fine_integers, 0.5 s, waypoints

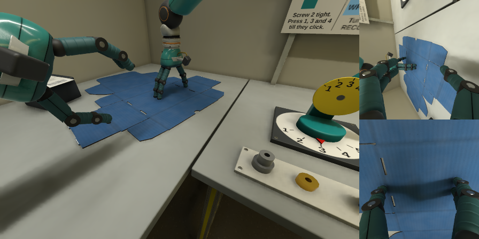R 546 -411 836, 1 0 -100, 0 100 0, 126, tips 0 -77 145, 12 76 146, -12 75 146. L 417 -145 947, 5 -82 -58, -4 57 -82, 87, tips 0 53 146, 12 -52 147, -12 -52 147. Base. Head -46 35. Camera 169 -63 1044, 57 -59 -57, -72 -70 0
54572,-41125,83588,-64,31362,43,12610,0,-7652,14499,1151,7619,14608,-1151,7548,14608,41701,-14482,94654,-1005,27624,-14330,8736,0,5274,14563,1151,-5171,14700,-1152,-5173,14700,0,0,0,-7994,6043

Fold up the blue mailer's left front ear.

52192,-41352,82978,-83,31492,-14,11902,0,-7248,14602,1151,7127,14778,-1152,7150,14792,41742,-14541,94696,-1002,27622,-14315,8759,0,5282,14559,1152,-5204,14698,-1151,-5204,14698,-17,-4,-4,-7990,6042
